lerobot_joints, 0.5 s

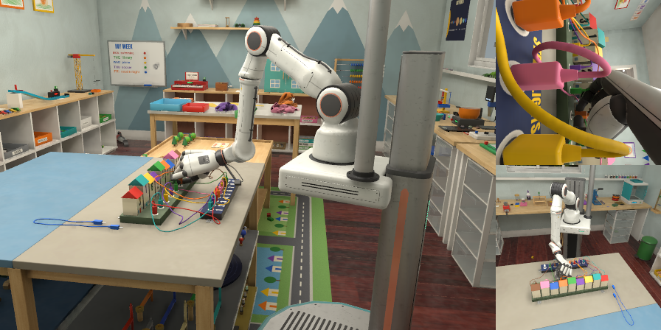R joints 12 53 120 119 76 111, 677 5 800, 77 -16 -62, 39 89 25, 0, tips 22 50 155, 26 79 157, 9 64 88, -15 61 79, -31 59 72. Torso joints 576. Base. Camera -274 1303 1338, 43 -86 -28, -89 -45 2
{"j1.pos": 12.5, "j2.pos": 53.1, "j3.pos": 120.3, "j4.pos": 118.8, "j5.pos": 75.9, "j6.pos": 111.1, "grip.pos": 0, "thumb_x.pos": 21.8, "thumb_y.pos": 50.5, "thumb_z.pos": 154.6, "index_x.pos": 25.8, "index_y.pos": 79.1, "index_z.pos": 157.1, "middle_x.pos": 9.0, "middle_y.pos": 63.6, "middle_z.pos": 88.5, "ring_x.pos": -14.6, "ring_y.pos": 60.9, "ring_z.pos": 79.4, "little_x.pos": -31.2, "little_y.pos": 59.5, "little_z.pos": 72.2, "t1.pos": 575.8, "forward.pos": 0.0, "left.pos": 0.0, "turn_left.pos": 0.0}

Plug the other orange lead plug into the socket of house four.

{"j1.pos": 12.4, "j2.pos": 53.9, "j3.pos": 119.8, "j4.pos": 118.7, "j5.pos": 76.3, "j6.pos": 110.5, "grip.pos": 0, "thumb_x.pos": 25.3, "thumb_y.pos": 62.2, "thumb_z.pos": 149.7, "index_x.pos": 28.0, "index_y.pos": 67.1, "index_z.pos": 151.1, "middle_x.pos": 9.0, "middle_y.pos": 63.2, "middle_z.pos": 88.7, "ring_x.pos": -14.5, "ring_y.pos": 60.7, "ring_z.pos": 79.5, "little_x.pos": -30.5, "little_y.pos": 59.4, "little_z.pos": 72.2, "t1.pos": 575.5, "forward.pos": -0.1, "left.pos": -0.1, "turn_left.pos": 0.0}
